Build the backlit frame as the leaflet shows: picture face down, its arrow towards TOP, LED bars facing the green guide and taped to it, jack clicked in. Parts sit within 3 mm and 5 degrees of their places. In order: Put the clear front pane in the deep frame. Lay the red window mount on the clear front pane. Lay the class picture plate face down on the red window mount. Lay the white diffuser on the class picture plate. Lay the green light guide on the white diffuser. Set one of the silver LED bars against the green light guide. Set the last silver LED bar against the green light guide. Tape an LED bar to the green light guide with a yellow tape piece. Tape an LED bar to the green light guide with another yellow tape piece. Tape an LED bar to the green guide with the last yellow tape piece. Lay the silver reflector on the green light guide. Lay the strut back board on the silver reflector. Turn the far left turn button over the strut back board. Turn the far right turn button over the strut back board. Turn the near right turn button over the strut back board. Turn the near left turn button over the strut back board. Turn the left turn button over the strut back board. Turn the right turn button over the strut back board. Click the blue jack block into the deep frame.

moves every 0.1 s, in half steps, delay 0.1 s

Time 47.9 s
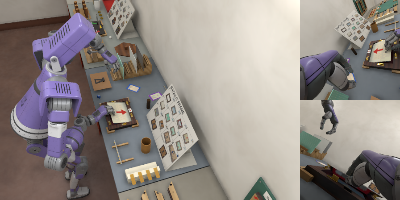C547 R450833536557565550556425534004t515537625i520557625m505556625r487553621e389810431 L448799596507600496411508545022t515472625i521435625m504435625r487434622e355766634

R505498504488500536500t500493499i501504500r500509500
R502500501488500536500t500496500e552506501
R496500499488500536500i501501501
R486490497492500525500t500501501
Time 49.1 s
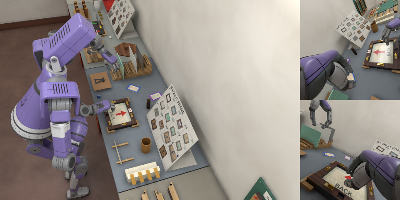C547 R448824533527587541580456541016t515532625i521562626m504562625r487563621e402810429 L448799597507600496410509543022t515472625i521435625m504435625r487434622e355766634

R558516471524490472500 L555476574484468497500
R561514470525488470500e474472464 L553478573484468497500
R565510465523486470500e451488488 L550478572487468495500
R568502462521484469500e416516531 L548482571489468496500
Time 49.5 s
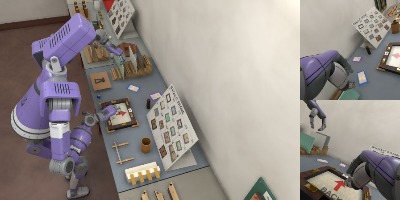C547 R461826527540571557565434537016t515532625i521562626m504562625r487563621e398804420 L460794613512598486403515520022t515472625i521435625m504435625r487434622e361769634

R566498455512482472500e392542582 L546488569488468498500
R560498447501482477500e420544593 L545492568490470499500
R556478435494482479500e491516533 L546492575492470497500
R554450428488482479500e550480452 L551494581492470497500
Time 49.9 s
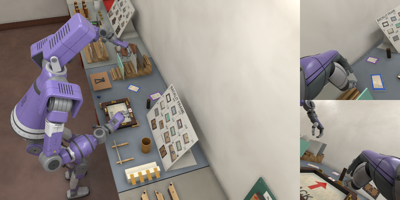C547 R475825517544559567545420540016t515532625i521562626m504562625r487563621e385810433 L471791628517597481402517495022t515472625i521435625m504435625r487434622e370772633

R544440426477482486500e578444395 L549498574494468500500
R529438432468486495500e589402368 L539502560494466500500
R517440443463490504500e592370371 L523502539496474499500
R512446453465492509500e586358396 L509500516499488497500
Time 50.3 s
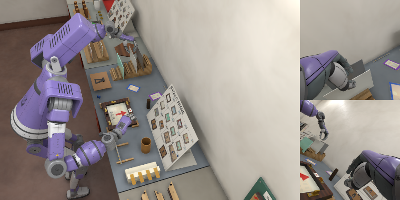C547 R484813501541569560534427560016t515532625i521562626m504562625r487563621e403791408 L480791642522595480405516472022t515472625i521435625m504435625r487434622e378774632

R507456460466494514500e576360425 L503500503501496498500
R505464466467496516500e558388454 L500502500
R506468470468496519500
R507474473468498521500
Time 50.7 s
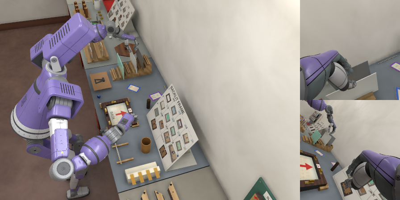C547 R485805492530586542537449578016t515532625i521562626m504562625r487563621e416767396 L481791643524595480407517468022t515472625i521435625m504435625r487434622e378774632

R506478475468498521500
R506482477469498523500
R508484477470500526500
R507486479471502524500
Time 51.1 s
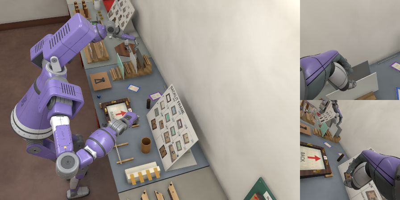C547 R486800485514597520542476588016t515532625i521562626m504562625r487563621e426753396 L481790643524595480407517468022t515472625i521435625m504435625r487434622e378774632

R505490487479500518500
R502496494491500508500
hold
hold
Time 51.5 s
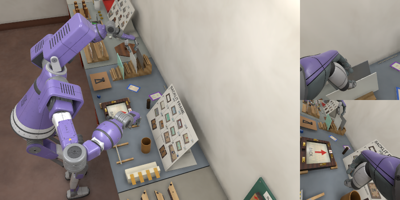C547 R486799482504600507544492589016t515532625i521562626m504562625r487563621e431746397 L481791643524595480407517468022t515472625i521435625m504435625r487434622e378774632

L500504500t500499500r500501500
L500522500t500494500i500504500m500504500r500505500
L501540498
L503540499t500495500i500504500m500504500r500505500
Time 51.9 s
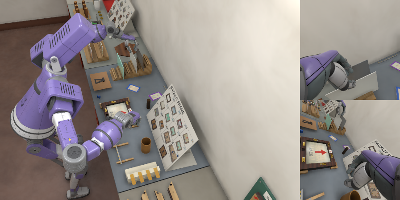C547 R486799482504600507544492589016t515532625i521562626m504562625r487563621e431746397 L481794643524595480407517469017t515469625i521436625m504437625r487437622e377776631

L502528501502500501500t500495500i500504500m500504500r500505500
L500514500t500495500i500504500m500504500r500505500
Lt500495500i500504500m500504500r500506500
Lt500495500i500505500m500505500r500506500
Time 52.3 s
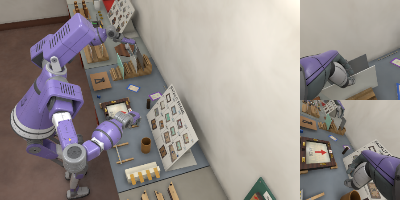C547 R486799482504600507544491589016t515532625i521562626m504562625r487563621e431746397 L481799643523595481407517469006t515463625i521441625m504442625r487443622e377777631

Lt500495500i500505500m500505500r500505500
Lt500499500i500505500m500505500r500501500
Lt500497499i500503500m500499500r500502499
Lt501489496i500503498m500501499r500503499
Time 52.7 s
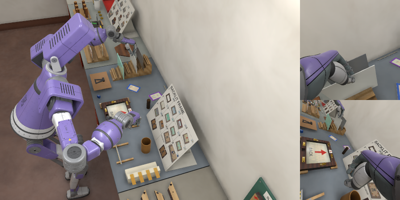C547 R486799482504600507544491589016t515532625i521562626m504562625r487563621e431746397 L481799643523595481407517469000t515461625i521446626m504446626r487447622e377777631

Lt502481493i499506497m500503498
L500498500t502478490i499510495m500505497r501504498
L500488500t502480491r501505498
L498474499t502480492m501505498
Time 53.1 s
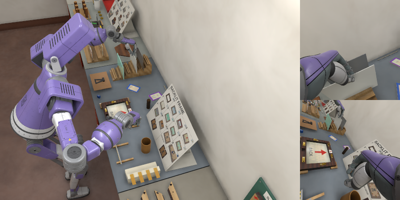C547 R486799483504600507544491589016t515532625i521562626m504562625r487563621e431746397 L481799643523595481406517469000t515458624i521446625m504446625r487447622e377777631

L498456499
L498446493500498500500
L501450458508486494500i499512496
L507460422517476489500
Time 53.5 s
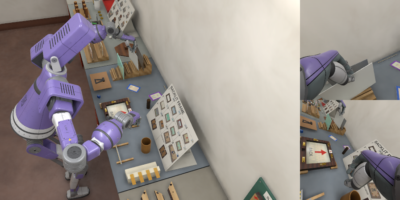C547 R486799483504600507544491589016t515532625i521562626m504562625r487563621e431746397 L481789642524595483407517467000t515458624i521445625m505447625r487449622e377774632

L511472398517478487500
L515480393513486486500
L517488394511492485500
L515490393511494485500t501481492i500513494
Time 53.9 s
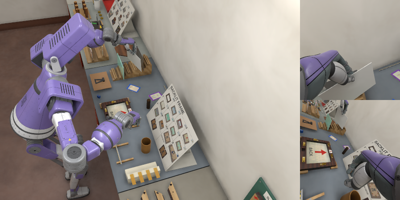C547 R486799482504600507544492589016t515532625i521562626m504562625r487563621e431746397 L484783621536593498415532457000t515458624i520445626m505447625r487450621e381780629

L514492391511494485500
L512496390511496485500
L511500394511498485500
L508502391512500483500
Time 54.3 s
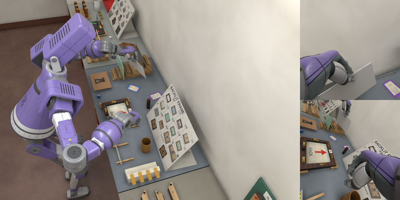C547 R486799482504600507544492589016t515532625i521562626m504562625r487563621e431746397 L487782597546588508421545458000t515458624i520445625m505447625r487450621e393790619

L501506391513502479500
L495512391514504477500e523542444
L488520392514506477500e510542446
L480526398512506477500e495544447
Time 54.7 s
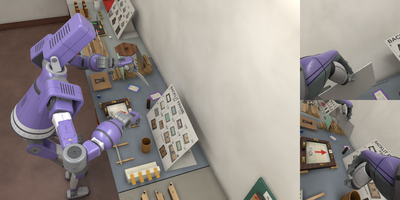C547 R486799482504600507544491589016t515532625i521562626m504562625r487563621e431746397 L487783574560579515429560464000t515458624i520445625m505447625r487450621e398800607

L468532402511508474500e474546453
L459538410512510472500e458542462
L447546419512512472500e441536476
L437550430510514472500e432528488
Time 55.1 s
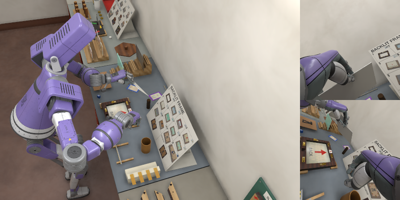C547 R486799482504600507544491589016t515532625i521562626m504562625r487563621e431745397 L480791553575564517440576475000t515458624i520445625m505447625r487450621e390809597

L431554441508514471500e429518497
L426560445507514473500e430512502
L422558450505516474500e437504506
L420560456505516474500e447500507
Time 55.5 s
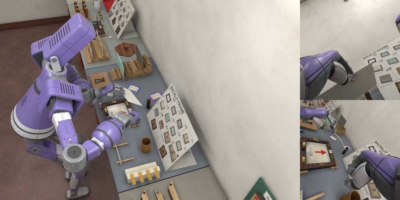C547 R486799483504600508544491589016t515532625i521562626m504562625r487563621e431746397 L465802539588547511455588485000t515458624i520445625m505447625r487450621e375812597

L420560462503516473500e458498507
L422558467501516477500
L453536482501510485500t500481492r500501500
L487512495
